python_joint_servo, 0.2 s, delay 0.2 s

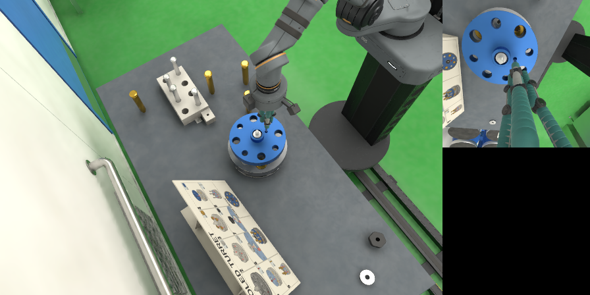R joints 18 -31 31 96 -17 63 26, 584 42 216, 0 -1 -100, -49 -87 1, 14. Torso joints 818. Base. Camera 877 462 1122, -12 -42 -90, -86 49 -11
arm.servo_j([0.309, -0.549, 0.542, 1.670, -0.302, 1.091, 0.460])
arm.gripper.move(0.014)
torso.move(0.818)
base.move(0.000, 0.000, 0.000)

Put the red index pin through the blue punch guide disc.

arm.servo_j([0.316, -0.557, 0.571, 1.701, -0.280, 1.021, 0.484])
arm.gripper.move(0.008)
